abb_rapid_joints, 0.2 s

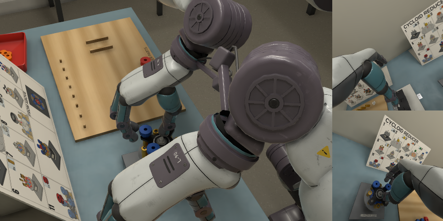R joints 149 27 -104 123 71 -92 115, 649 13 932, 0 0 -100, 94 -34 0, 37, tips 21 28 153, 34 86 155, 9 85 155. L joints 112 56 -48 115 65 -97 47, 734 276 1047, 0 0 -100, -100 0 0, 119, tips 22 14 152, 30 -130 154, 6 -130 154. Torso joints 279. Camera 824 529 1538, -27 -65 -72, -93 37 1
T_ROB_R: MoveAbsJ [148.7,27.3,-103.9,123.0,71.4,-91.8,114.9], vmax, fine, tool0;
T_ROB_R: g_MoveTo 36.7;
T_ROB_R: Set_thumb [20.8,28.3,153.4];
T_ROB_R: Set_index [33.7,85.9,154.7];
T_ROB_R: Set_middle [8.7,84.9,154.9];
T_ROB_L: MoveAbsJ [112.2,56.3,-47.8,114.8,65.3,-97.4,46.7], vmax, fine, tool0;
T_ROB_L: g_MoveTo 119.0;
T_ROB_L: Set_thumb [21.6,13.6,151.9];
T_ROB_L: Set_index [29.9,-129.6,153.6];
T_ROB_L: Set_middle [5.8,-130.1,154.5];
Set_torso [278.8];

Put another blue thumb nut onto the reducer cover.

T_ROB_R: MoveAbsJ [148.8,27.2,-103.9,122.9,71.5,-91.9,114.9], vmax, fine, tool0;
T_ROB_R: g_MoveTo 31.0;
T_ROB_R: Set_thumb [21.1,31.9,152.9];
T_ROB_R: Set_index [33.8,83.5,154.9];
T_ROB_R: Set_middle [9.5,83.6,154.9];
